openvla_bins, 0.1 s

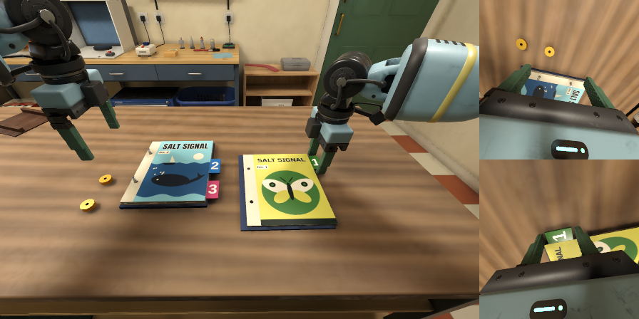R 197 1 492, 0 75 66, 2 66 -75, 59. L -294 -47 409, 0 75 66, -3 -66 75, 104. Base. Head -11 41. Camera 340, 0 -75 -66

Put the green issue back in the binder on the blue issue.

128 128 128 128 128 128 45 128 128 128 128 128 128 240 128 128 128 128 128
